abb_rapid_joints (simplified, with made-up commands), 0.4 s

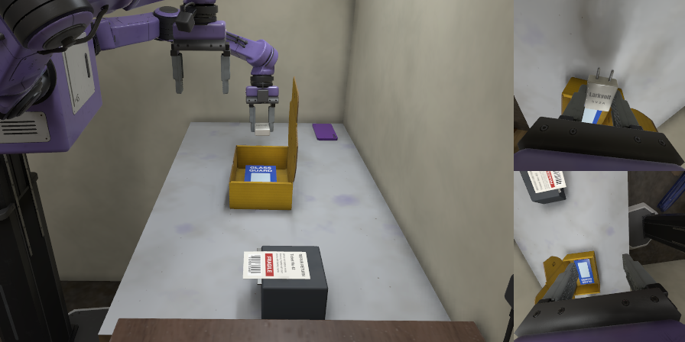R joints 135 49 71 115 -20 -114 15, 407 -163 335, 0 0 -100, -100 9 0, 80. L joints 98 43 71 83 -48 -84 -34, 574 199 115, -1 -21 -98, 100 -6 0, 45. Torso joints 753. Base. Camera 418 -1005 548, 11 90 -43, 99 -11 1
T_ROB_R: MoveAbsJ [134.6,48.8,71.2,114.7,-20.1,-114.0,14.7], v10, fine, tool0;
T_ROB_R: g_MoveTo 80.5;
T_ROB_L: MoveAbsJ [97.5,42.5,71.2,82.6,-48.1,-83.8,-33.9], v10, fine, tool0;
T_ROB_L: g_MoveTo 44.5;
Set_torso [752.9];
Set_base [0.0,0.0,0.0];

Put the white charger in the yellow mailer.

T_ROB_R: MoveAbsJ [134.4,48.9,71.2,114.8,-20.4,-113.8,14.6], v10, fine, tool0;
T_ROB_L: MoveAbsJ [96.6,28.5,72.8,81.8,-49.8,-81.4,-24.5], v300, fine, tool0;
T_ROB_L: g_MoveTo 42.1;
Set_torso [754.4];
Set_base [-0.1,0.0,0.0];
